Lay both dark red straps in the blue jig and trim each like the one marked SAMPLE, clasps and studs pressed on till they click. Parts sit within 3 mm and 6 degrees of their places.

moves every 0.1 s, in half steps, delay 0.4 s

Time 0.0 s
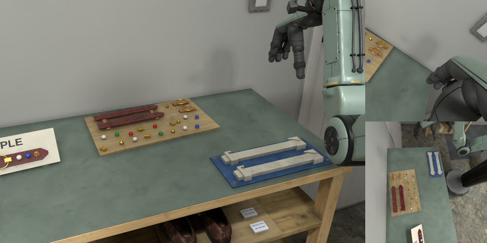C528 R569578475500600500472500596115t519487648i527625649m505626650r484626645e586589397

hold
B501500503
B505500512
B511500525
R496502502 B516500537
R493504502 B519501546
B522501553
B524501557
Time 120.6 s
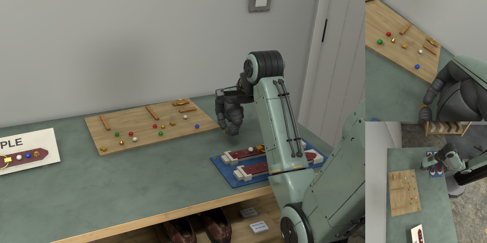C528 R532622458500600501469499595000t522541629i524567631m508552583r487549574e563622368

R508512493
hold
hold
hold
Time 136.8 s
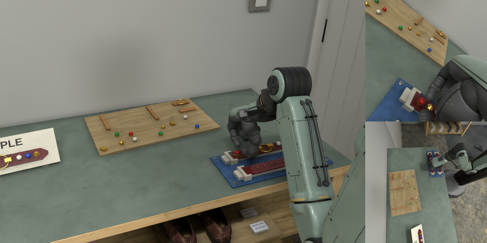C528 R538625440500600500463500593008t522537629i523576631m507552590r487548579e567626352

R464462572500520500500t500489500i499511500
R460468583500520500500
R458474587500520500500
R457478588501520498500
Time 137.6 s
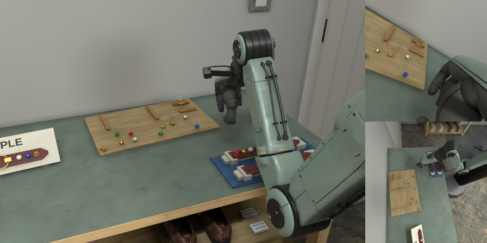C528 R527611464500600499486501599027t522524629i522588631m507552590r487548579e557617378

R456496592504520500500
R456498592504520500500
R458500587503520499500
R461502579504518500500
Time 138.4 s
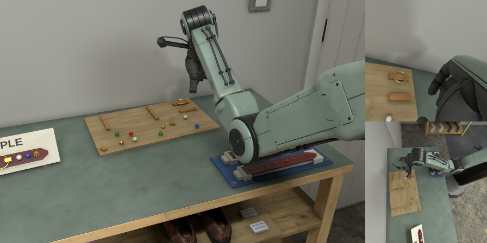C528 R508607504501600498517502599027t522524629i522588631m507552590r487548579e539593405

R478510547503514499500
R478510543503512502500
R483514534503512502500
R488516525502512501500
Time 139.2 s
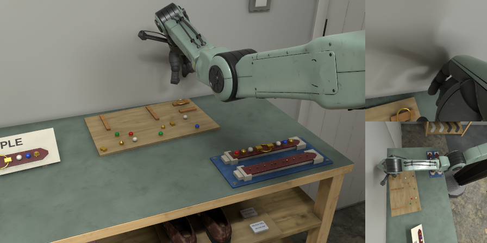C528 R497611526500600499538501592027t522524629i522588631m507552590r487548579e528565420

R500504500
R500514500e500510500
R500530500e500524500
R500544500e500536500
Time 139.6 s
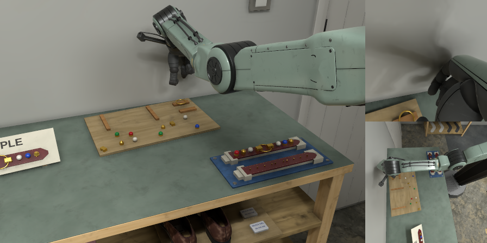C528 R496612528500600500540500592027t522524629i522588631m507552590r487548579e527561422

R500544500e500538500
R500534500e500534500
R500528500e499532502
R500528500e499534502
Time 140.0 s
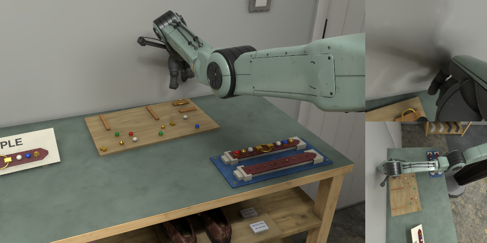C528 R496617528500600500540500592027t522524629i522588631m507552590r487548579e527564422

R500522500e499534502
hold
hold
hold
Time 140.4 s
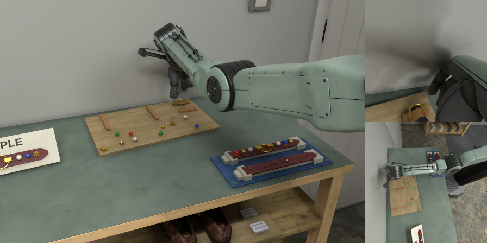C528 R496625528500600500540500592027t522524629i522588631m507552590r487548579e527571422

hold
hold
R500512500
R502520501
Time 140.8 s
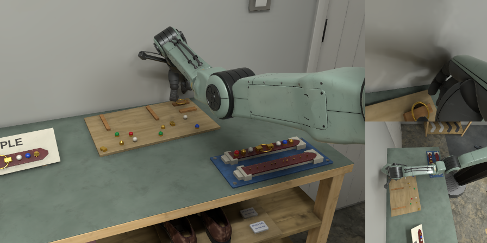C528 R496626528500600500540500592027t522524629i522588631m507552590r487548579e527576422

R502522501
R500518500
R500514500
R500510500
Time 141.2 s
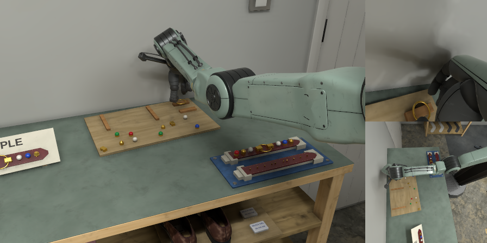C528 R496628528500600500540500592027t522524629i522588631m507552590r487548579e527576422

R500504500
hold
Rt500502500i500498500
Rt500505500i500495500
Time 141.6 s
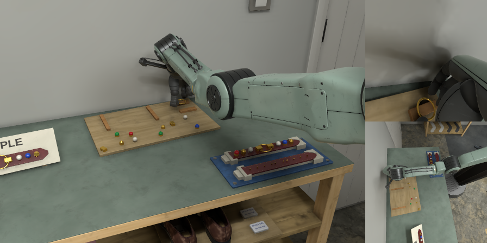C528 R496632528500600500540500592027t522524629i522588631m507552590r487548579e528576422

Rt500505500
Rt500504500i500495500
Rt500503500i501495500
Ri501495500
Rt500498500i500499500
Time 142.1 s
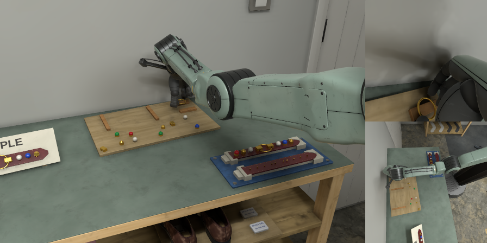C528 R496632528500600500540500592023t522527629i522585631m507552590r487548579e528576421

Rt500499499i500498499m501500498r500500498
Ri500499499m501500496r500500497
R500498500t500503499i500497499r500500496
R500496500m500500496r500500497
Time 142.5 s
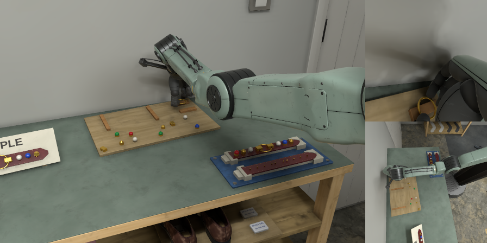C528 R496632528500600500540500592018t522529629i523581631m507552590r487548579e528576421

Rm500500497r500501497
Rm500500497
hold
hold
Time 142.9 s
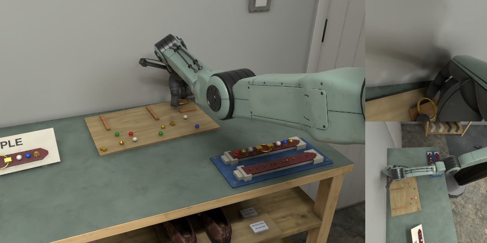C528 R496632528500600500540500592019t522529628i523581630m508552586r487548577e528576422

R500494500
R500482500e500484500
R500466500e500466500
R500454500e500456500
R501448498e500456500
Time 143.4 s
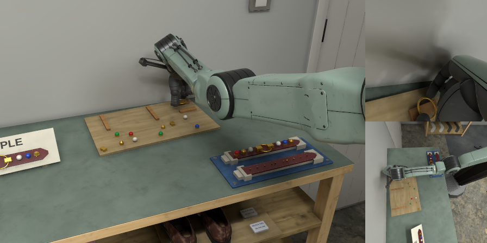C528 R496632528500600500540500592018t522530629i523581631m508552583r487549574e528576422

R501452498e500456500
R500456500e500456500
R500460500e500458500
R500464500e498458499
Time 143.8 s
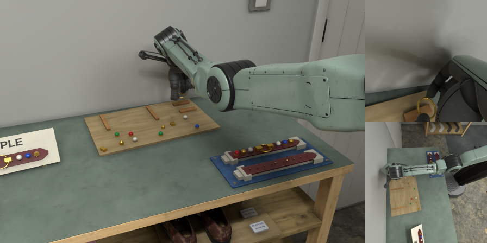C528 R496625528500600500540500592018t522530629i523581631m508552583r487549574e528570422

R501478498e498466499
Re498486499
hold
hold
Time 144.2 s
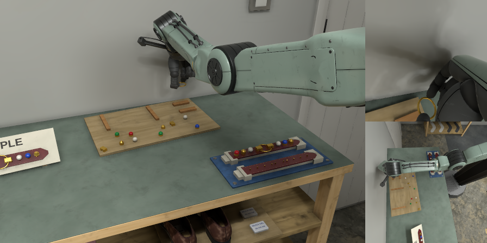C528 R496614528500600500540500592018t522530629i523581631m508552583r487549574e528560422

hold
hold
R501488498500498500500
R504480493500494500500t500501500
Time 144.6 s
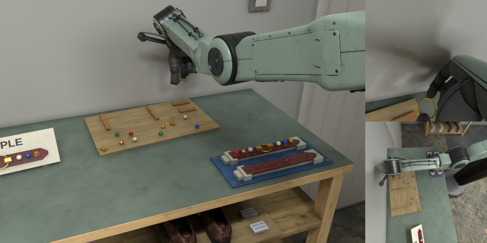C528 R497612528500600500540500592018t522530629i523581631m508552583r487549574e528556421

R512486482500492500500
R520492472500490500500
R522494469500490500500t500500499m500500501
R525496464498488499500
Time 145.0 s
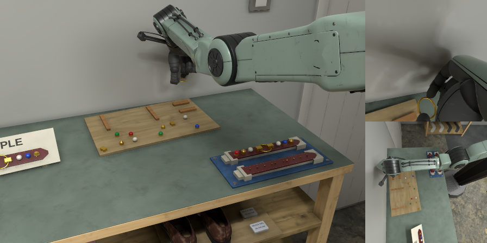C528 R497611528500600500540500592018t522530629i523581631m508552583r487549574e528557421

R532498456498488499500i500498499r500500501
R535498449498488499500
R541500443498486499500
R547500437498486499500
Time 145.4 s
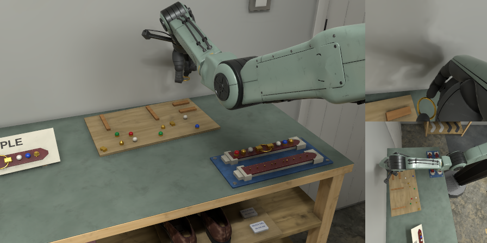C528 R500608522500600501533499594018t522530629i523581631m508552583r487549574e532569417

R550502432498486499500
R554502425497484501500
R559504419497482501500
R560506417498482499500
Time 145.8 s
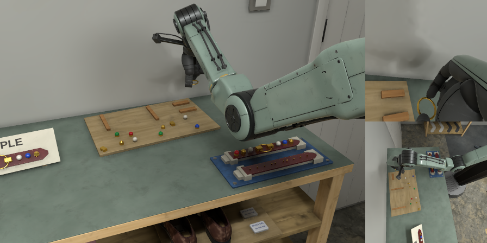C528 R508608511500600501523499597018t522529629i523581631m508552584r487549575e538584409

R560508417498482499500
R558508416496482500500
R560510417496484500500
R559512419497484498500
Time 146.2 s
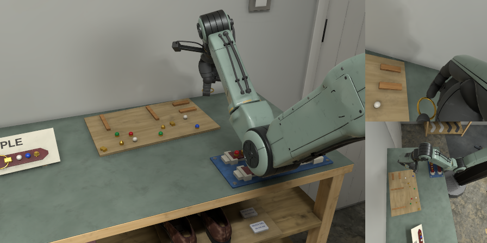C528 R518608497500600501513499599018t522529629i523581631m508552584r487549575e547598397

R559514419498482499500
R560516417498482499500
R559520419497484498500
R557522419496482500500
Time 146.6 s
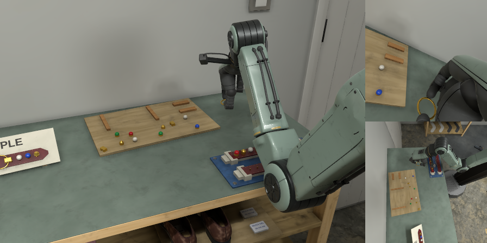C528 R533609477499600501498499600018t522529629i523581631m508552584r487549575e557609384

R557526419497482501500
R556532424498482499500
R550538432498482499500
R539542446497484501500
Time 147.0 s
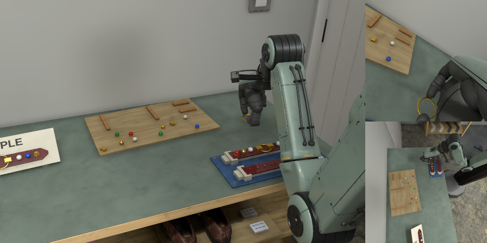C528 R546613458500600501485499599018t522529629i523581631m508552584r487549575e565616369

R529542461497488501500
R517538478498490499500
R508530490
R502516497498498499500
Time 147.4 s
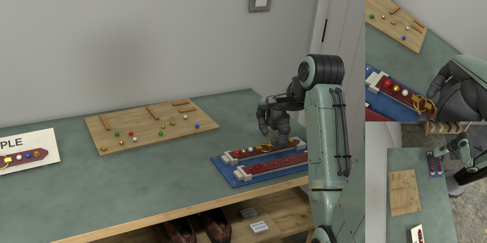C528 R558619442500600501471499596018t522529629i523581631m508552584r487549575e571621351

hold
hold
R501508498
R499514497
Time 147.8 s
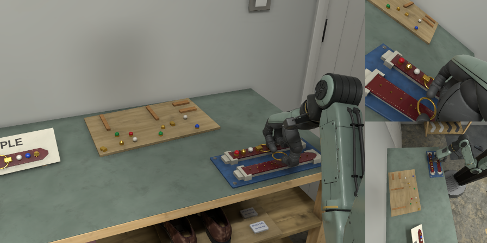C528 R562627436500600500464500593018t522529629i523581631m508552584r487549575e571621341

R499516497
R501512498
R500506500
hold
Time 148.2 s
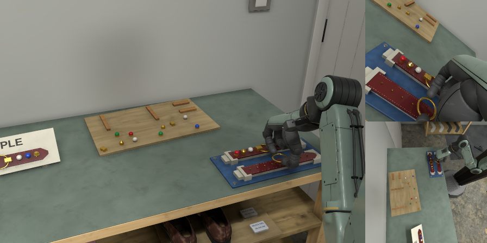C528 R562628436500600500464500593018t522529629i523581631m508552584r487549575e571621340

hold
R500498500
hold
hold
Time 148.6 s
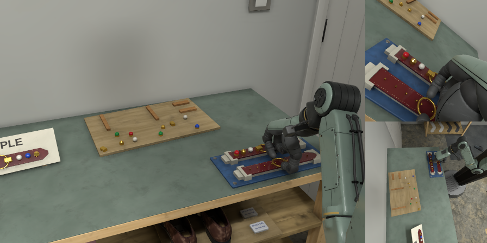C528 R562631435500600500464500593018t522529629i523581631m508552584r487549575e571622338

hold
hold
R500502500i500499500
Ri500499500
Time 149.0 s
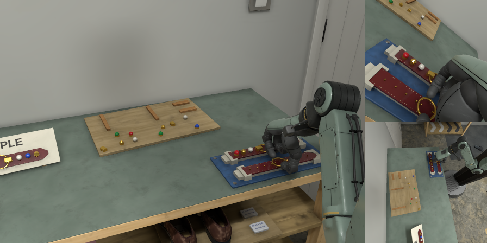C528 R562631435500600500464500593018t522529629i523581631m508552584r487549575e571622338

R500500500t500499500i500501500
hold
Rt500498500i500502500
Rt500497500i499504500m500500501r500500501
Rt500496500i499506500m500500503r500499503
Rt500498500m500500505r500499504
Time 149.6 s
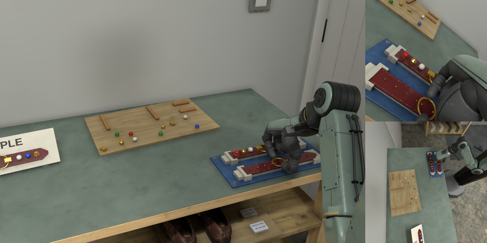C528 R562631435500600500464500593019t522529629i523581631m508552584r487549575e571622338

hold
Rr500500502
R500496500m500500501
R500490500r500500501
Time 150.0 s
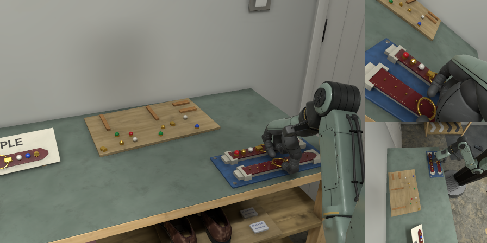C528 R562631435500600500464500593023t522526629i522584631m508552584r487549575e571622338

R500484500
R500480500m500500501
R500484500
hold
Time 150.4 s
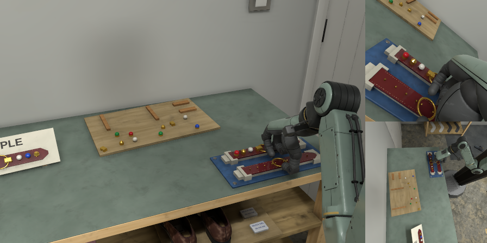C528 R562631435500600500464500593026t522525629i522588631m508552589r487548579e571622338

hold
hold
R487492502500506500500t500504500i500496500
R472484505500514500500t500507500i501493500
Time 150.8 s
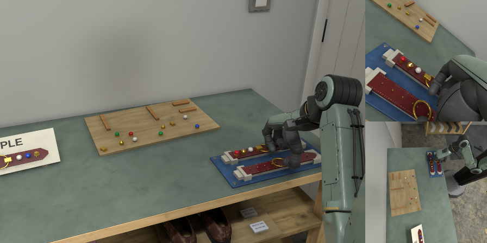C528 R562627435500600500464500593026t522525629i522588631m508552589r487548580e571621341

R448482507500520500500t500510500i501490500
R426484509500522500500t500503500i500499499
R416488511500522500500t500499499i500500499m500500498r500500498
R415492510502520501500t500496500i500498500m499500500r500500501
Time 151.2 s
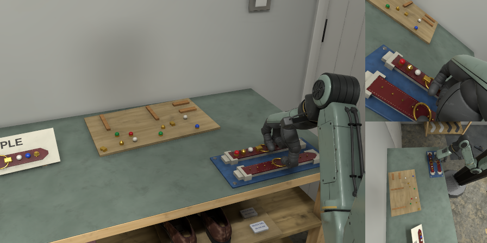C528 R560626436500600500467500594023t522527629i522586631m508552590r487548580e571621341

R412494510502520501500t500501500r500500501
R407494510500520500500t500503500i500496500m500500501r500500501
R404496513500520500500t500504500i500496500
R398498514499522502500t500504500
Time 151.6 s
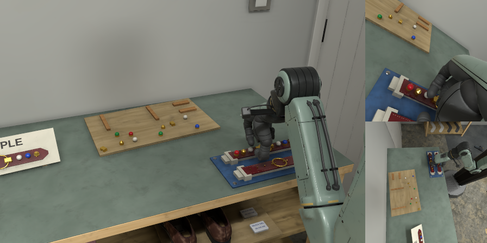C528 R546623438500600499482501598016t522532629i523582630m508552589r487548579e569621345

R395498515501522503500i500498500
R394498514502522501500t500503500
R395498512500522500500t500499499i500498499r500500499
R396500513500520500500t500499499m500500498r500500498
